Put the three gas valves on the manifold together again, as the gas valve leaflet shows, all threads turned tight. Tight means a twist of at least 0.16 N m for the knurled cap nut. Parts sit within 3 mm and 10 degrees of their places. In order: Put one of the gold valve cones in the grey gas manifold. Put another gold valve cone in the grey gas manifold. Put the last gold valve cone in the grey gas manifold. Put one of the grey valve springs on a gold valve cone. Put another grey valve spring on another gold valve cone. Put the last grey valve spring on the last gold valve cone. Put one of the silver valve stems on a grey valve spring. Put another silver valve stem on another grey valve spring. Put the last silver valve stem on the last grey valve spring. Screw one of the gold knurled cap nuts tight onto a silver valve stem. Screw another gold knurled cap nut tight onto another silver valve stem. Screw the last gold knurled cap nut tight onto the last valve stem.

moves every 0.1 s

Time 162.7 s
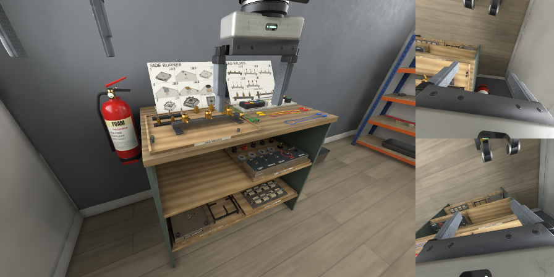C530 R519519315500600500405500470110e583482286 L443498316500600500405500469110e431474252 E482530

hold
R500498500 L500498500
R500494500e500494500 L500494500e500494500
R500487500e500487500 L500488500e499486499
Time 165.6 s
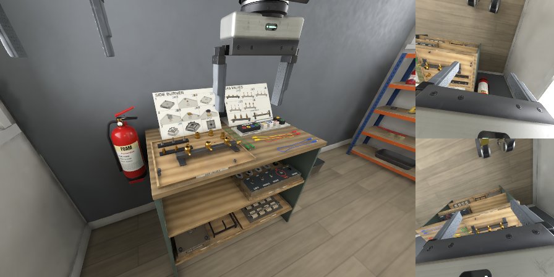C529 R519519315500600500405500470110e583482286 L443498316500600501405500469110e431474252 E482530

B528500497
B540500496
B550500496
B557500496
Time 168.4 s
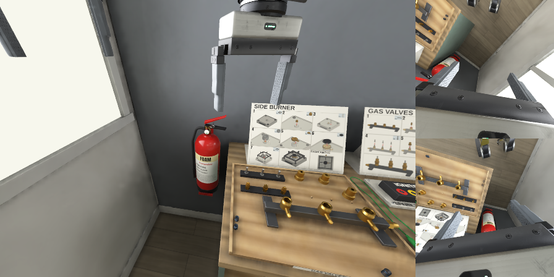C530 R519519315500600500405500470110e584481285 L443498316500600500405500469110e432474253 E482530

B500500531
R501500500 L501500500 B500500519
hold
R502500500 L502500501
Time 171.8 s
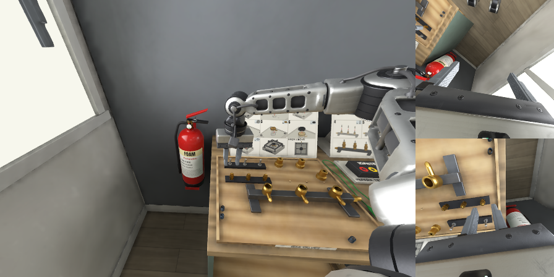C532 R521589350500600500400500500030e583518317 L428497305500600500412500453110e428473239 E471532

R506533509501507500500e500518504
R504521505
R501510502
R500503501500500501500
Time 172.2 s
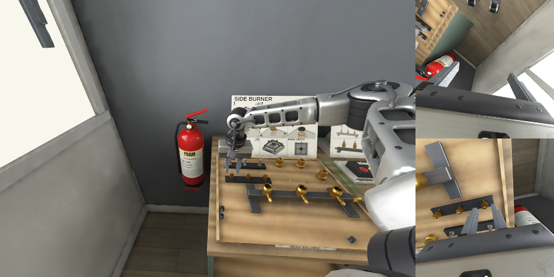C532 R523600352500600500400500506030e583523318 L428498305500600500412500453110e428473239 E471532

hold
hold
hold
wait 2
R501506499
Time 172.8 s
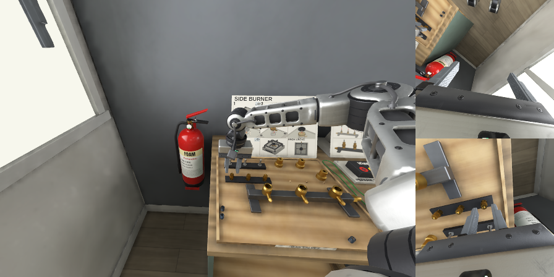C532 R523600352500600500400500506030e583523318 L428498305500600500412500453110e428473239 E471532

R501511499500500499500
R501512499
R500509500
R500505500
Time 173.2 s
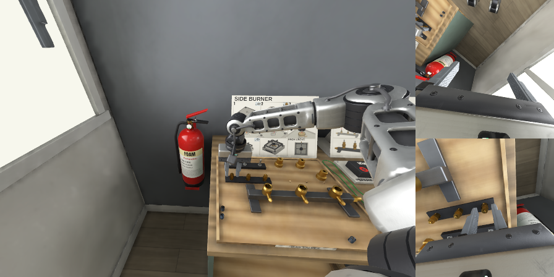C532 R524605352500600500400500506030e583525319 L428498305500600500412500453110e428473239 E471532

hold
hold
R500500500500500500480
hold
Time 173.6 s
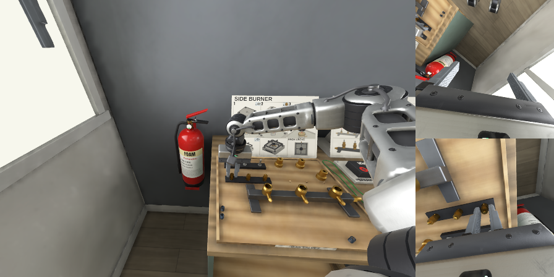C532 R524605352500600500400500506013e582525319 L428498305500600500412500453110e428473239 E471532

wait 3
R500500500500500500496
hold
hold
R500495500
R501489500
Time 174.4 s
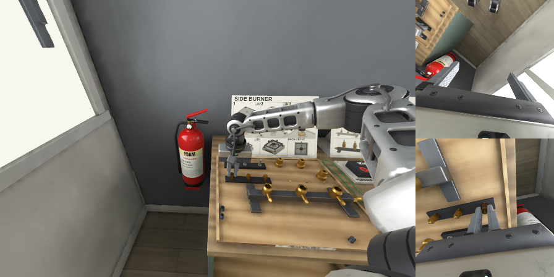C532 R524603352500600500400500506013e583525319 L428498305500600500412500453110e428473239 E471532

R503482497
R508478492
R517474485
R526472477
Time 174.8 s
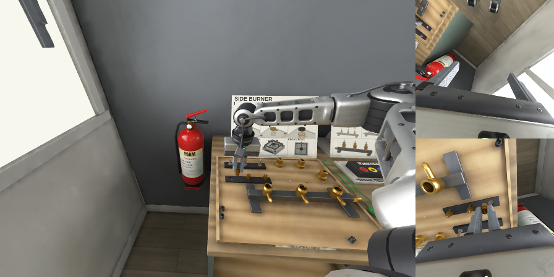C532 R529593347500600500400500506013e589523314 L428498305500600500412500453110e428473239 E471532

R532474472
R535478469
R534484470
R531490473
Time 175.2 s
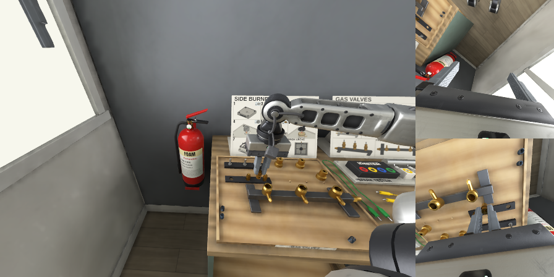C532 R544584334500600501400500506013e605529300 L428498305500600500412500453110e427473240 E471532

R522498480
R513503487
R506503494
hold
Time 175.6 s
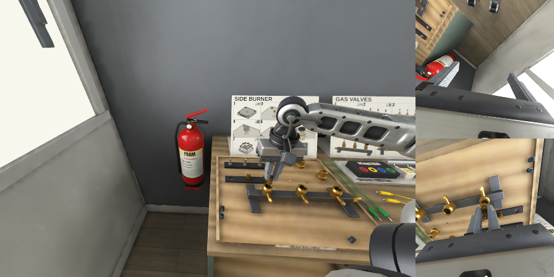C532 R549585329500600500400500506013e611534292 L428498305500600500412500453110e427473239 E471532

hold
R500500500
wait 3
R500506500
R500513501
R501516501
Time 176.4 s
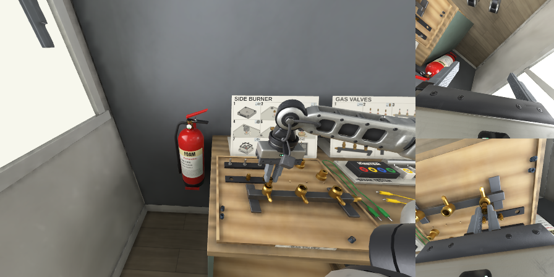C532 R549588329500600500400500506013e611534292 L428498305500600500412500453110e428473239 E471532

R500515500
R500512500
R500508500
hold
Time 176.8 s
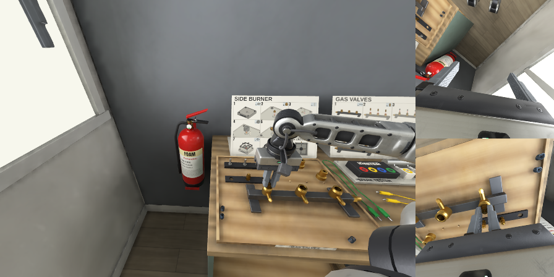C532 R549593329500600500400500506013e611535292 L428498305500600500412500453110e428473239 E471532

hold
hold
R500500500500500500517
hold
hold
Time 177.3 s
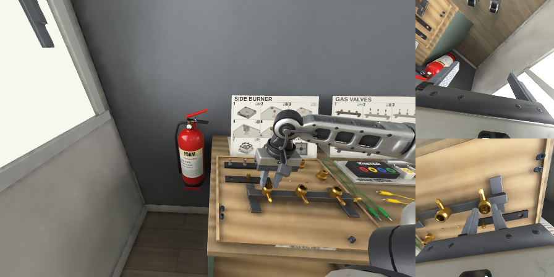C532 R549593329500600500400500506030e611535292 L428498305500600500412500453110e428473239 E471532

hold
hold
hold
R500494500
R500487501
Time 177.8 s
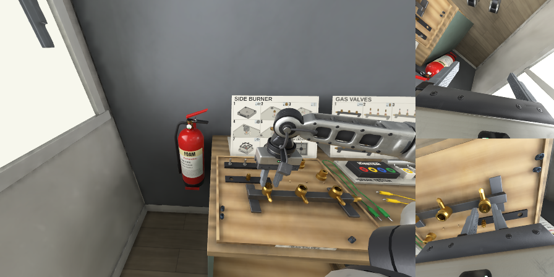C532 R549591329500600500400500506030e611535292 L428498305500600500412500453110e428473239 E471532

R498481504
R496479508
R493487515
R491498521
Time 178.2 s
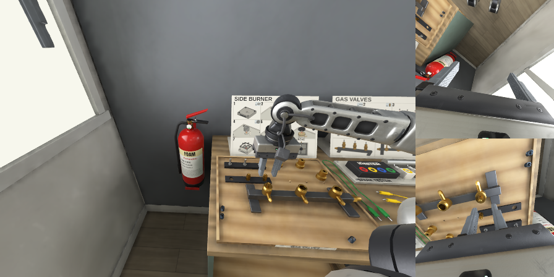C532 R547585333500600500400500506030e609532296 L428498305500600500412500453110e427473240 E471532

R488510527e483486520
R486520531e479485524
R487524530e478489523
R490526525e481495519
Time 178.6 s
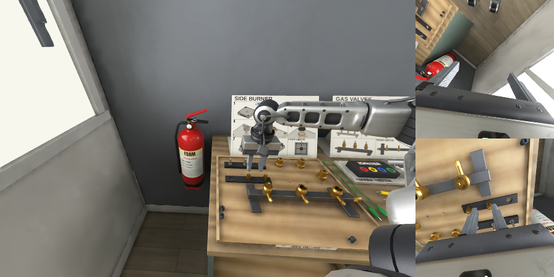C532 R541593347501600500400501506030e600526305 L428497305500600500412500453110e428473239 E471532

R493521517e487503513
R496515510
R498508505
hold
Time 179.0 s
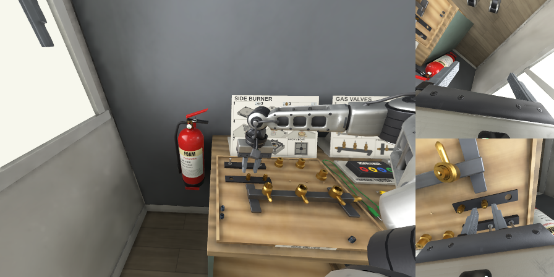C532 R540599351500600500400500506030e596527310 L428497305500600500412500453110e428473240 E471532

hold
hold
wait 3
R500507500
R501514500
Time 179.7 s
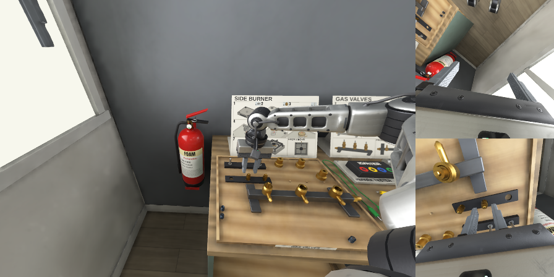C532 R540600351500600500400500506030e596527310 L428497305500600500412500453110e428473240 E471532

R501515500
R500511500
hold
R500502500
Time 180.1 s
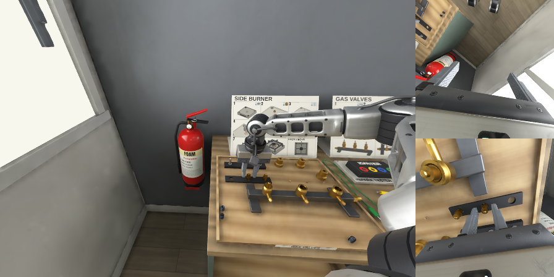C532 R540605351500600500400500506030e595528310 L428497305500600500412500453110e428473240 E471532

R500501500500500501479
R500500500
R500499500500500500500
hold
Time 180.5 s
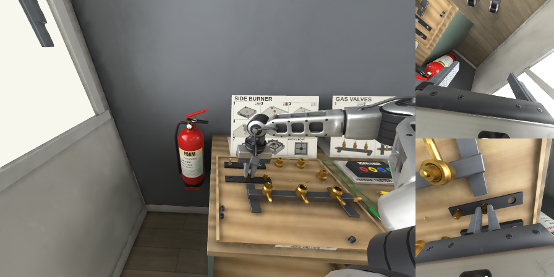C532 R540605351500600500400500506013e595528310 L428497305500600500412500453110e428473240 E471532

hold
hold
R500495500
R500489500
R502482498
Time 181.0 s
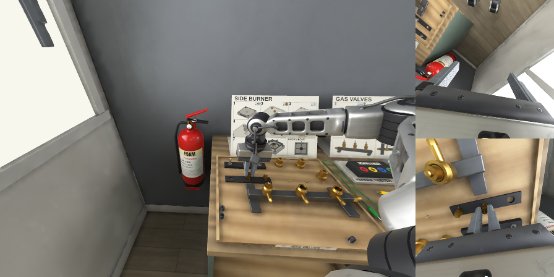C532 R540602351500600500400500506013e596528310 L428497305500600500412500453110e428473240 E471532

R506476496
R516471490
R525469484
R534473479
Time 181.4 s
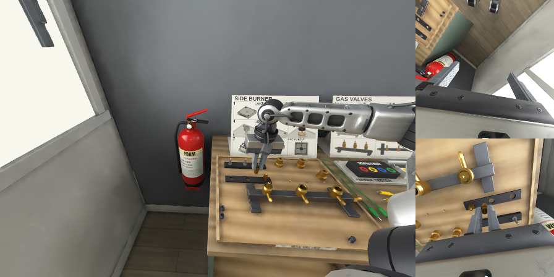C532 R545592348500600500400500506013e603529302 L428497305500600500412500453110e428473240 E471532

R539479476
R542485474
R543490473
R541496474e516527459
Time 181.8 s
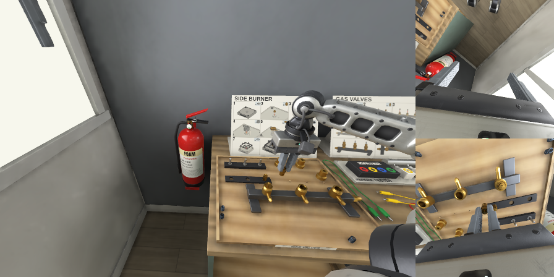C532 R564583336499600500400499506013e615539284 L428497305500600500412500453110e428473240 E471532

R536500477
R525505484
R515507490e504503483
R507505496e503497491
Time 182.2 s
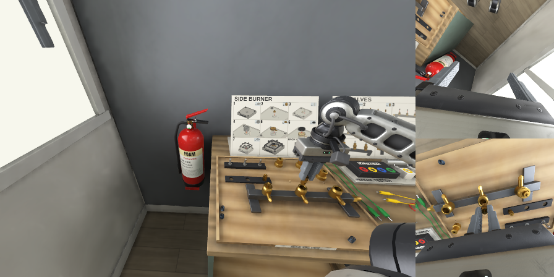C532 R576584328500600500400500506013e618546271 L428498305500600500412500453110e427473240 E471532

hold
hold
R500500500
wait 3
R500506500
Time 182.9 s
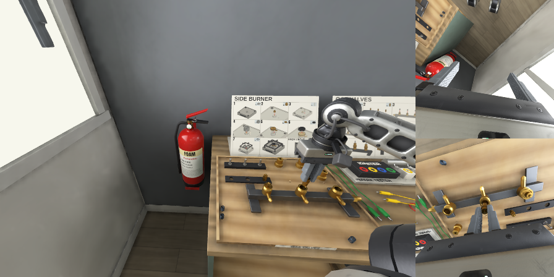C532 R577585328500600500400500506013e618545271 L428497305500600500412500453110e428473239 E471532

R500512500
R500515501
R500515501
R500512500
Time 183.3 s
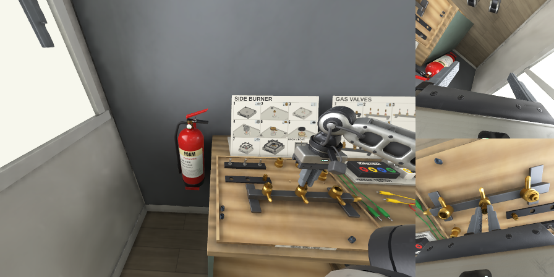C532 R577591328500600500400500506013e619545270 L428498305500600500412500453110e428473239 E471532

R500508500
hold
R500501500
hold
hold
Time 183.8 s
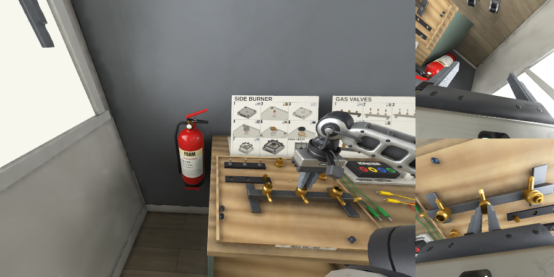C532 R577593328500600500400500506013e619545269 L428498305500600500412500453110e428473240 E471532

R500500500500500500517
hold
hold
hold
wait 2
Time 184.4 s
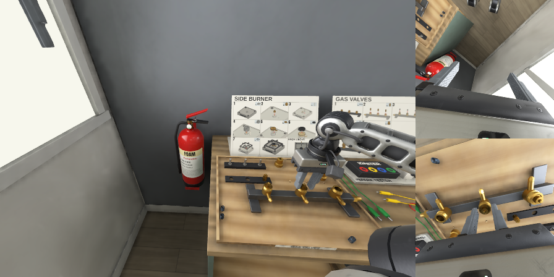C532 R577593328500600500400500506030e619545269 L428498305500600500412500453110e428473239 E471532

R499492500
R499484501
R495480505e497500511
R491480510
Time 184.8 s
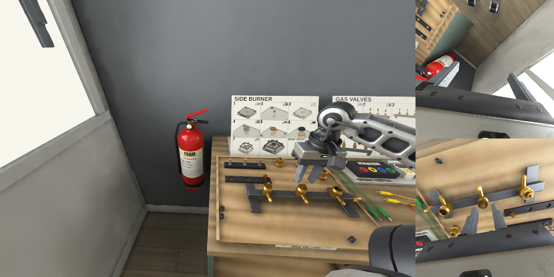C532 R575586329500600500400500506030e618544272 L428498305500600500412500453110e428473240 E471532

R486487516
R480497522
R474510528
R470519531
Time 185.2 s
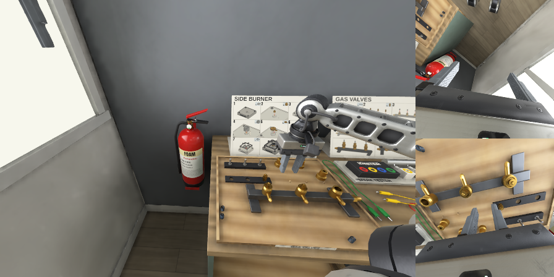C532 R565587340500600500400500506030e614538284 L428498305500600500412500453110e428473239 E471532

R472525530
R477527526
R485523517
R491517509
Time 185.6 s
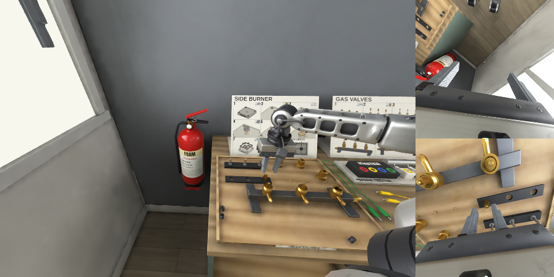C532 R557597349500600499400500506030e607532298 L428498305500600500412500453110e428473239 E471532

R496509504
hold
hold
hold
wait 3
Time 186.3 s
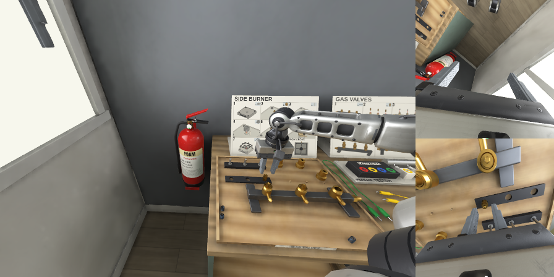C532 R556599350500600500400500506030e606532299 L428498305500600500412500453110e428473239 E471532

R500508500
R500515500
R500514501
R500510500
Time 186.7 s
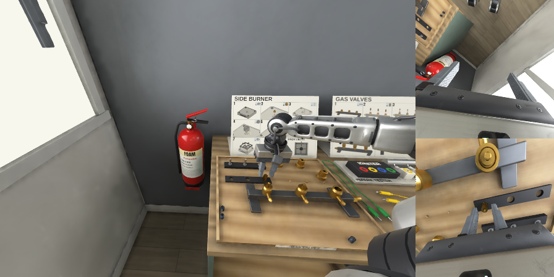C532 R556604350500600500400500506030e605532300 L428498305500600500412500453110e428473239 E471532

R500506500
hold
hold
R500500500500500500479
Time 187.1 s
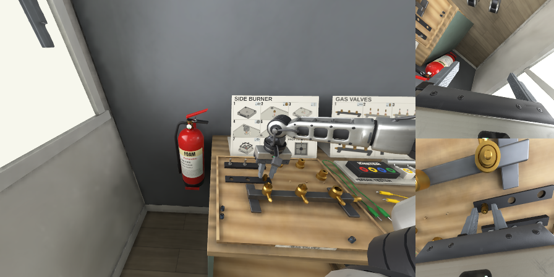C532 R556605350500600500400500506029e605533300 L428498305500600500412500453110e428473239 E471532

hold
hold
hold
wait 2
R500495500
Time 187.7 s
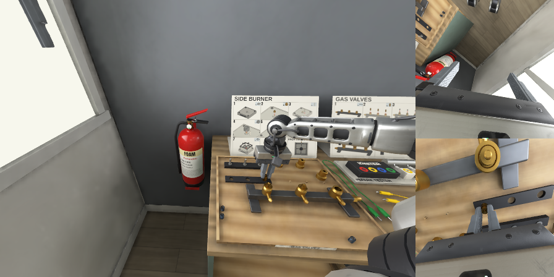C532 R556605350500600500400500506013e605533300 L428498305500600500412500453110e428473239 E471532

R501489499
R503484498
R508480496
R518475491
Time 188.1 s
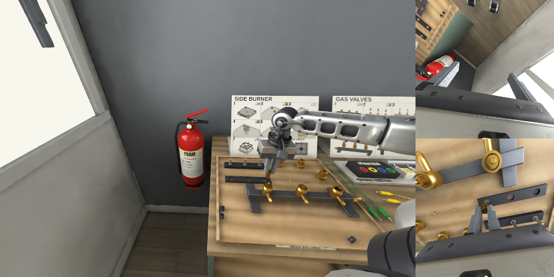C532 R559597349500600500400500506013e607533298 L428498305500600500412500453110e428473239 E471532

R528474486
R536476482
R541480480e516519465
R543483479e514522464
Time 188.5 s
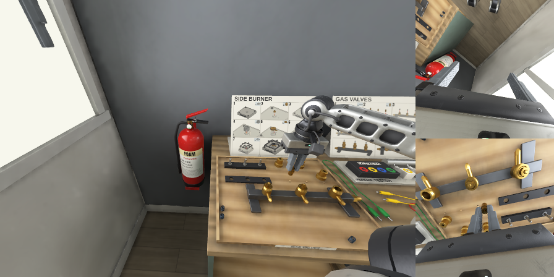C532 R573588342500600500400500506013e615539283 L427497305500600500412500453110e428473240 E471532

R544486479e511520464
R545490478e509513464
R544493478e508502465
R542497479e507495466
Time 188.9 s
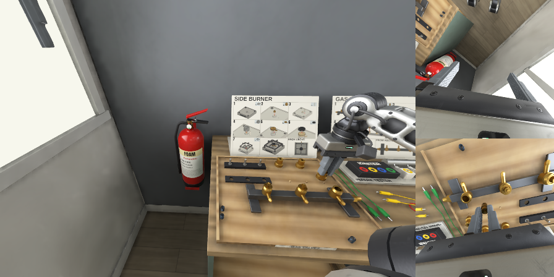C532 R595583331500600500400500506013e619544267 L427497305500600500412500452110e427473240 E471532

R536501482e505491470
R525505488e503490479
R514507494e502488488
R506505498
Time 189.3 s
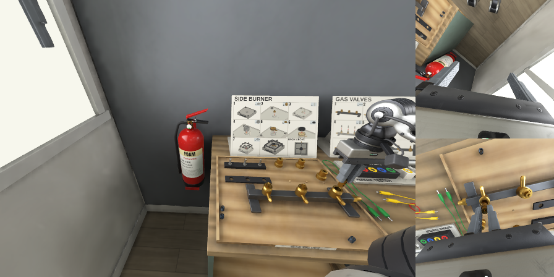C532 R604585326500600500400500506013e621540257 L427497305500600500412500453110e428473239 E471532

hold
R500501500
hold
hold
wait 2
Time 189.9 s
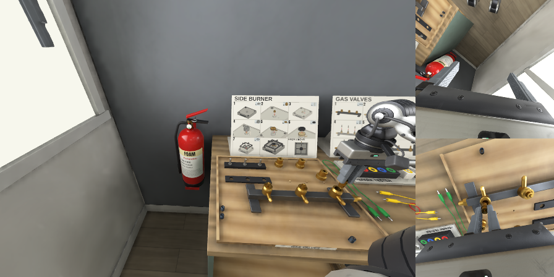C532 R604585326500600500400500506013e621539256 L428497305500600500412500453110e428473240 E471532

R499506501
R498512501
R499515501
R500515500
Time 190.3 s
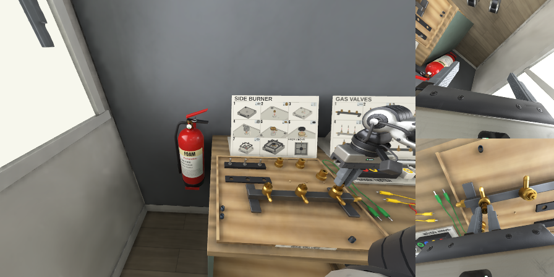C532 R604589326500600500400500506013e621539256 L428497305500600500412500453110e428473240 E471532

R500512500
R500508500
hold
hold
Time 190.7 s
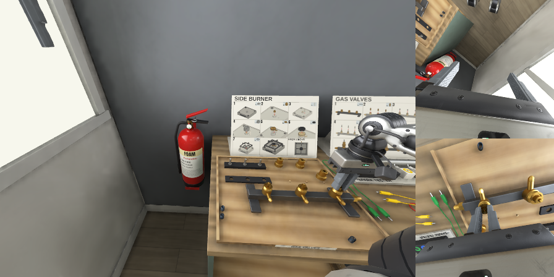C532 R604593326500600500400500506013e621539256 L428497305500600500412500453110e428473240 E471532

hold
R500500500500500500517
hold
hold
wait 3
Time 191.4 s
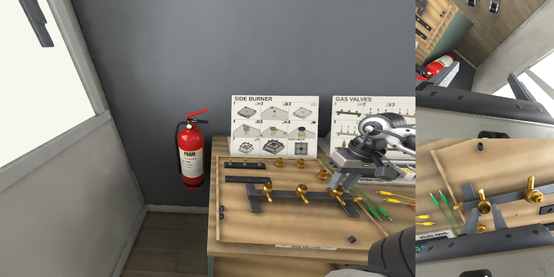C532 R604593326500600500400500506030e621539256 L428497305500600500412500453110e428473240 E471532

R499493499
R499485497
R498483491e500503493
R497486483500500500495e500504485
